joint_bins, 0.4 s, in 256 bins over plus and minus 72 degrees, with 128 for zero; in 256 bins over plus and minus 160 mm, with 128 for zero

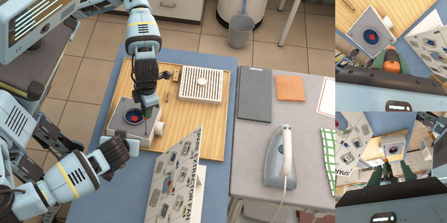R joints -42 119 77 108 138 -68 -54, 444 -186 301, -8 67 -74, -99 -11 1, 50. L joints 145 8 -116 91 -57 72 106, 468 0 226, -1 0 -100, 58 -81 -1, 33. Torso joints 435. Base. Camera 686 -894 1434, -9 60 -80, 98 21 4

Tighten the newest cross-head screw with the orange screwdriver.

128 128 128 128 128 128 128 116 126 128 128 128 126 127 132 0 128 128 128 128
